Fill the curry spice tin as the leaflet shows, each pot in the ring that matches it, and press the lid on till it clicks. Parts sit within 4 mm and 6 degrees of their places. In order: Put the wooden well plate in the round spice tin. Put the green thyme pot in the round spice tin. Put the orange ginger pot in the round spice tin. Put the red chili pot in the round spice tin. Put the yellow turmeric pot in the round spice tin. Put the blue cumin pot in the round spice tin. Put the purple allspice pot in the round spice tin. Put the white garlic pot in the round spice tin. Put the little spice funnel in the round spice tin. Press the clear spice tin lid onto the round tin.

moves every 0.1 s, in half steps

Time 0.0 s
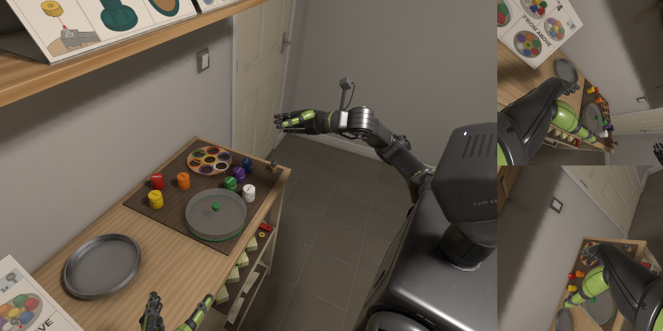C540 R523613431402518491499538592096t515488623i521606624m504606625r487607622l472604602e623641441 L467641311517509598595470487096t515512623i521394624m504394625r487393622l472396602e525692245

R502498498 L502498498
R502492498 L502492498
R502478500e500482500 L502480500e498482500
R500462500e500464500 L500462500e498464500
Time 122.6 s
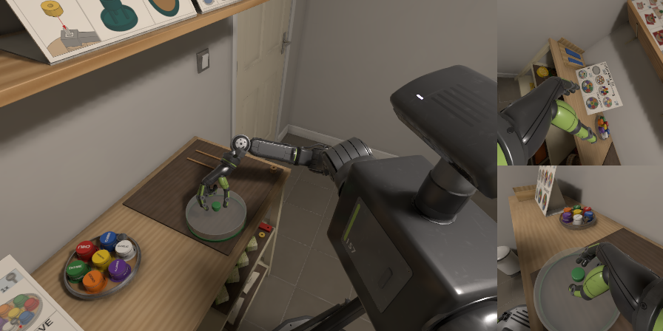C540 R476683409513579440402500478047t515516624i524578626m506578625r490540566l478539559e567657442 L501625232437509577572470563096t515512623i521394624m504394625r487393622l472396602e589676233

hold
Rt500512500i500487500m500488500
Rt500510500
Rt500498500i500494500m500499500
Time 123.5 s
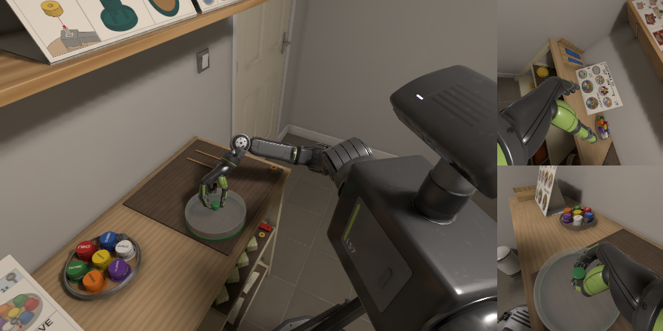C540 R476681409513579440402500478021t515528624i524563625m506566625r490540563l479539556e566657442 L501625232437509577572470563096t515512623i521394624m504394625r487393622l472396602e589676233

R481442488498510500500l500500498
R457432471500522500500t502522493i498489497m500488496r500500497l500500498
R436440457500530500500t502525491i498488496m500486495l500500498
R425460451500534500500t502528489i498486495m500485494r500501497l500501498
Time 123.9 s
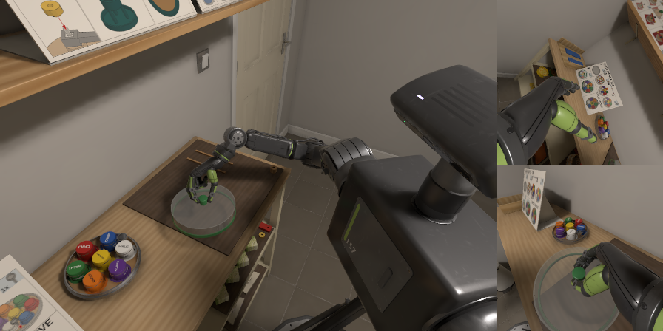C540 R465669402503579439400500496021t515528624i524563625m507566625r490540560l479540554e560653445 L501625232437509577572470563096t515512623i521394624m504394625r487393622l472396602e589676233

R421480449500538500500t503530489m499484494r500501497l500501498
R419492449500540500500m499484493
R421496449500540502500r500501498l500501498
R421498449500540502500e423526465
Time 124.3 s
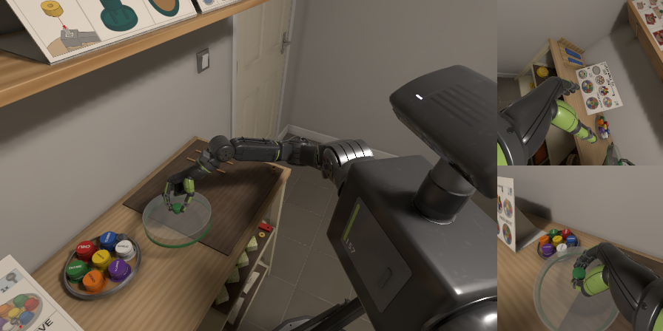C540 R446668391485579441403501524021t515528624i524562625m507566625r490541557l478541551e546651445 L500625232437509577572470563096t515512623i521394624m504394625r487393622l472396602e589676233

R421498447500540502500e416544442
R420496447500540502500r500502499l500501500
R420496447500538500500
R420498447500538500500
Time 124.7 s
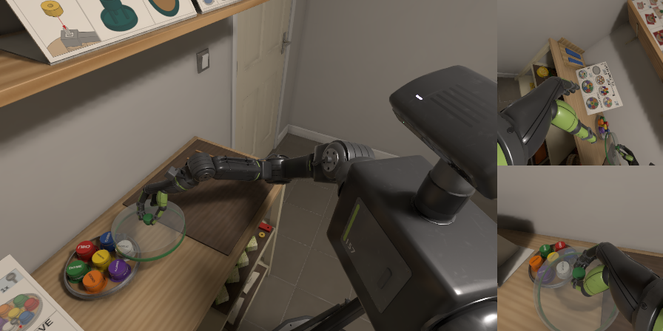C540 R427668380469579447414501551021t515528624i524562625m507566625r490543556l478542551e527660430 L500625232437509577572470563096t515512623i521394624m504394625r487393622l472396602e589676233

R421498447500540500500
R422498445500540500500
R422498445500538500500
R422498443500538500500
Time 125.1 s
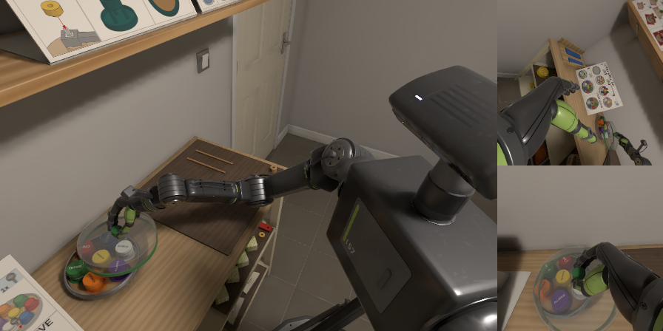C540 R409668368455579458432501574021t515528624i524562625m507566625r490543556l478542551e510663408 L500625232437509577572470563096t515512623i521394624m504394625r487393622l472396602e589676233

R431498450502534500500
R448498460502526500500
R470498477500516500500
R491498491500508500500
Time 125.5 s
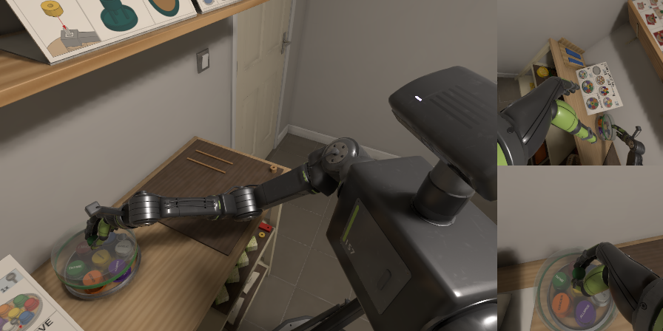C540 R398668361449579466446501584021t515528624i524562625m507566625r490543556l478542551e500659391 L500625231437509577572470563096t515512623i521394624m504394625r487393622l472396602e589676233

hold
hold
hold
R500498500
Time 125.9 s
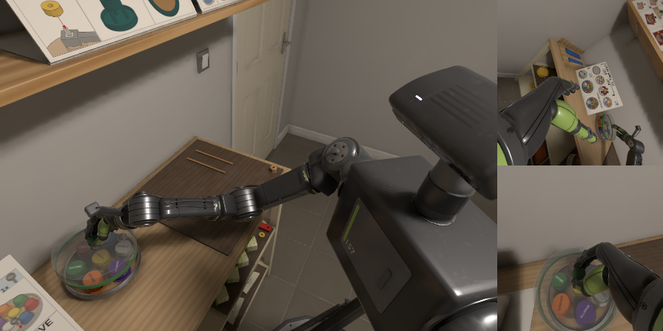C540 R399668361449579467446500584021t515528624i524562625m507566625r490543556l478542551e500659391 L501625232437509577572470563096t515512623i521394624m504394625r487393622l472396602e589676233

R500498500502500500500t504534485i497484494m499481491
R500506498508500497500t505537483i497482493m499480490
R501516494513500493500t505539482i496481493m499478490
R500522496509500495500m498478490
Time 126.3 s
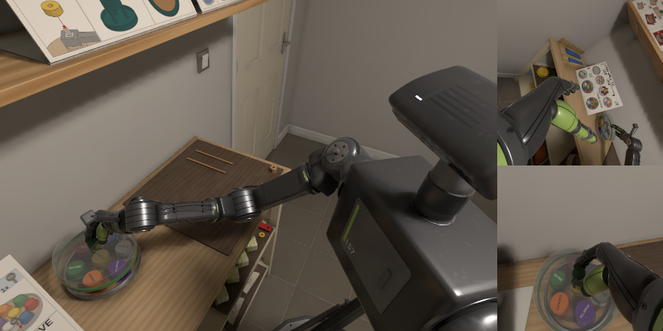C540 R398671360451582472446497584021t515528624i524562625m509566625r490543556l478542551e499658389 L500625232437509577572470563096t515512623i521394624m504394625r487393622l472396602e589676233

R500526500
R502526502
R502520502
R502516502500500500500
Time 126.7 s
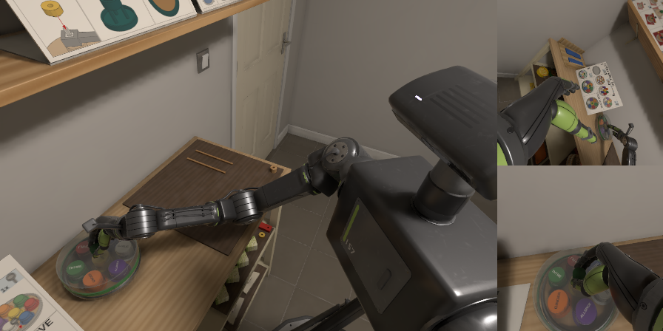C540 R398677361451583472446496584020t516528624i522562625m505565625r490543556l478542551e500660388 L500625232437509577572470563096t515512623i521394624m504394625r487393622l472396602e589676233

R504514500
R504514500e502500504
R502512502
R502506502
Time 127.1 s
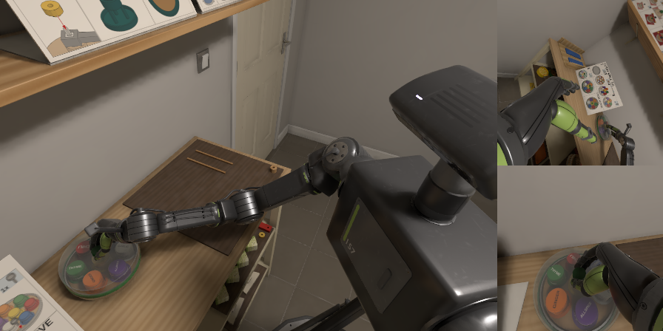C540 R398679361451583473446496584020t516528624i522562625m505565625r490543556l478542551e501660389 L501625232437509577572470563096t515512623i521394624m504394625r487393622l472396602e589676233

hold
hold
R502508500
R500512498t503539482i499480492
R502516498
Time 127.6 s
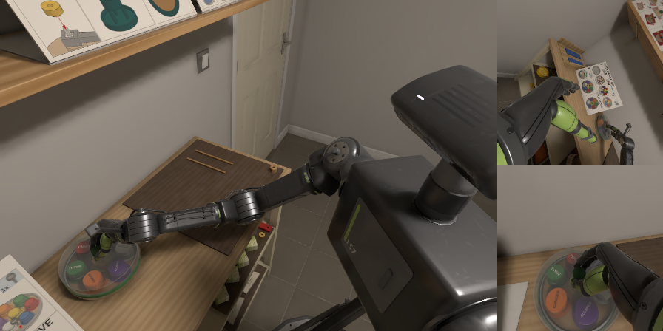C540 R398680361451582473446496584020t516529624i524562625m505565625r490543556l478542551e501660389 L501625232437509577572470563096t515512623i521394624m504394625r487393622l472396602e589676233

R500522500
R500524500
R500524498
R500524498
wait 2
R500516498
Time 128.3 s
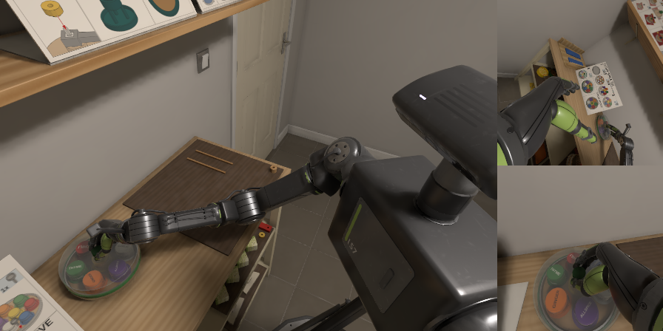C540 R398680361450582472446496584019t517529624i526561625m505565625r490543556l478542551e501661389 L501625232437509577572470563096t515512623i521394624m504394625r487393622l472396602e589676233

R500508498
R500502498t501538482
R500498498
R500494498
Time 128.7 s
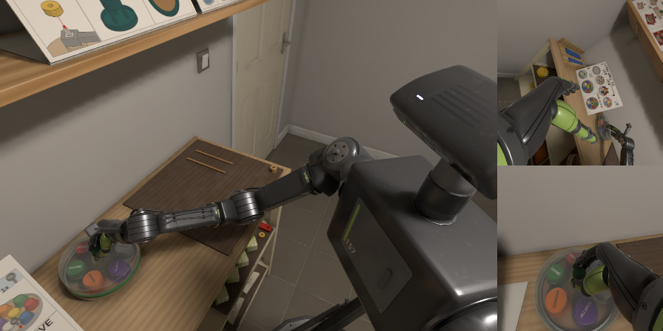C540 R398680361451583473446496584019t516529624i526560625m505565625r490543556l478542551e501660389 L500625232437509577572470563096t515512623i521394624m504394625r487393622l472396602e589676233

R502490498
hold
hold
hold
Rt500521494i497491497m501488496
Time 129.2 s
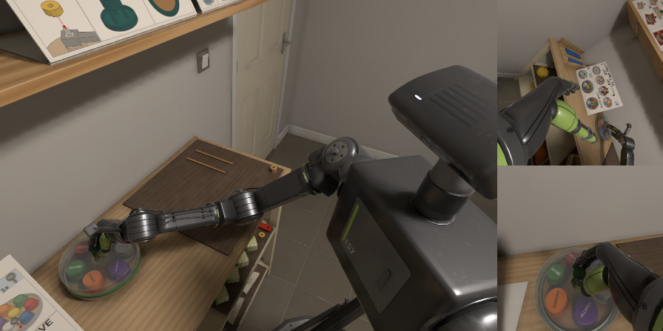C540 R398679361452583473447497584019t515529624i526560625m505566625r490543556l478542551e500660389 L500625232437509577572470563096t515512623i521394624m504394625r487393622l472396602e589676233

Rt500501500i500499500m500499500
Rt500498500i500502500m500502500
Rt500496500i501504500m499504500
Rt500491499i501512499m500510499r500499502l500499501
Rt500488500i499516500m501514499r500497503l501498505
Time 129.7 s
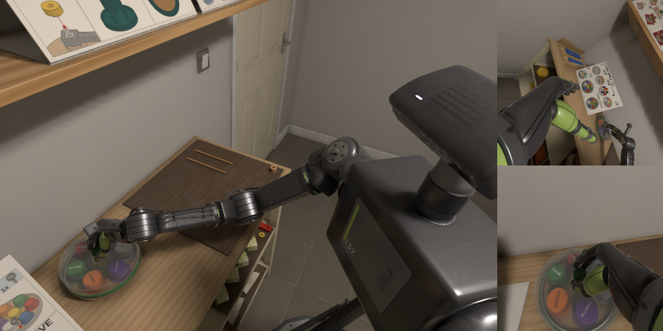C540 R398679360451583472446496584029t515524624i526566625m504571626r490543556l478542551e500660389 L501625232437509577572470563096t515512623i521394624m504394625r487393622l472396602e589676233

R502500502t500492500i498512500m502510499r500499505l500499503
Rm501502500r500499503l501498506
Rm501497500r499501505
Ri499500500r500499505
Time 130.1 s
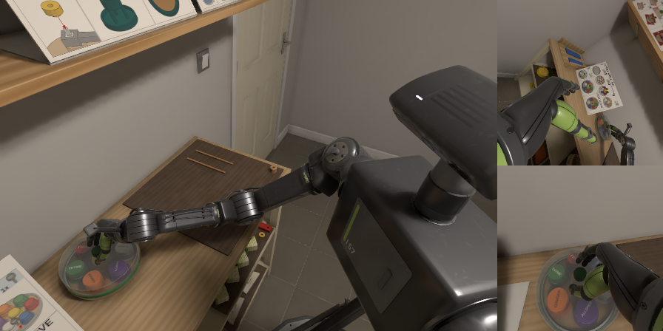C540 R398679360451583472446496584047t515516624i524578625m506579625r490541561l478539557e500660388 L501625232437509577572470563096t515512623i521394624m504394625r487393622l472396602e589676233

R506488503r500499505l500500502
R512468503
R530452505
R555442508
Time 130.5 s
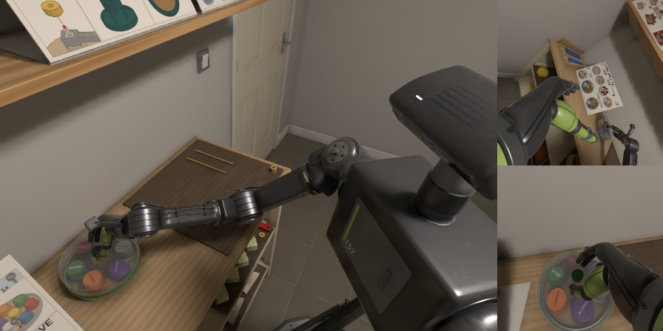C540 R401673361451583472446496584047t515516624i524578625m506577625r490540566l478539559e501660390 L500625231437509577572470563096t515512623i521394624m504394625r487393622l472396602e589676233

R573440510e517512530
R581442511e516510532
R583444509e515508526
R583446509e514506522
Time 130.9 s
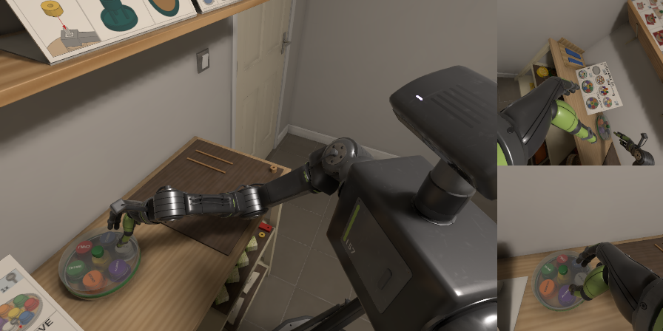C540 R418660363451583472446496584047t515516624i524578625m506577625r490540566l478539559e505663396 L501625232437509577572470563096t515512623i521394624m504394625r487393622l472396602e589676233

R572454508
R553466508
R534478506
R516490504
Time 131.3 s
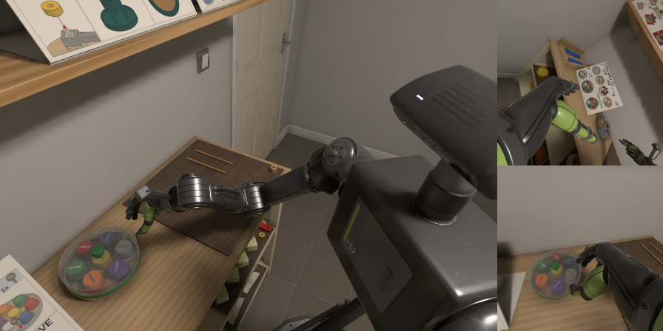C540 R430652364451583472446496584047t515516624i524578625m506577625r490540566l478539559e506664399 L501625232437509577572470563096t515512623i521394624m504394625r487393622l472396602e589676233

hold
hold
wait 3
R502496502
hold
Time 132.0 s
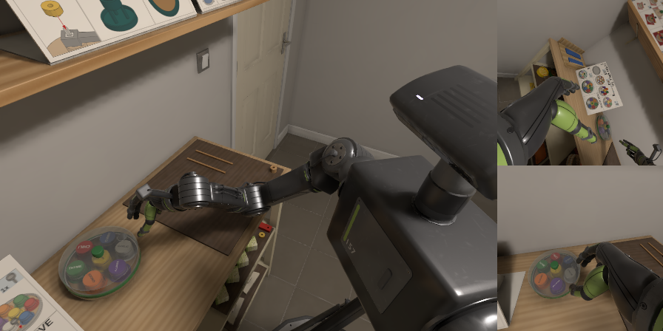C540 R430652364451583472446497584047t515516624i524578625m506577625r490540566l478539559e506664399 L501625232437509577572470563096t515512623i521394624m504394625r487393622l472396602e589676233

hold
hold
hold
hold
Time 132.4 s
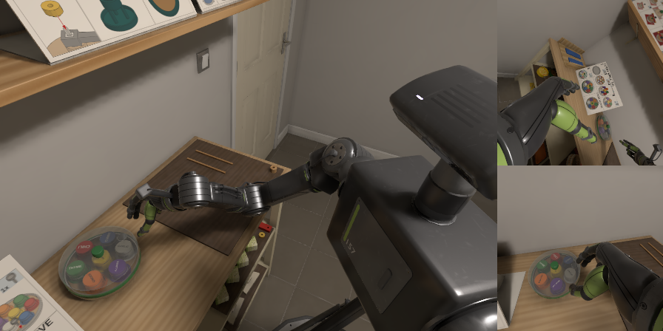C540 R430652364451583472446497584047t515516624i524578625m506577625r490540566l478539559e506664399 L501625232437509577572470563096t515512623i521394624m504394625r487393622l472396602e589676233

hold
hold
hold
hold
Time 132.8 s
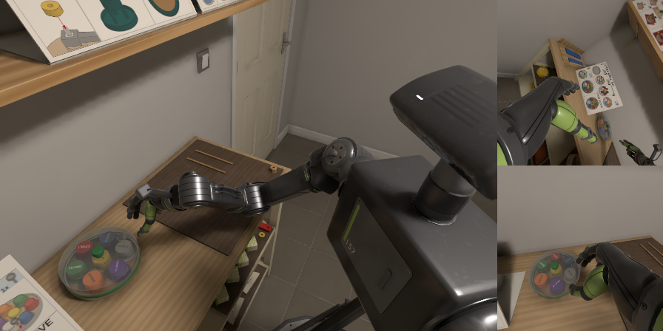C540 R430652364451583472446497584047t515516624i524578625m506577625r490540566l478539559e506664399 L501625232437509577572470563096t515512623i521394624m504394625r487393622l472396602e589676233

done
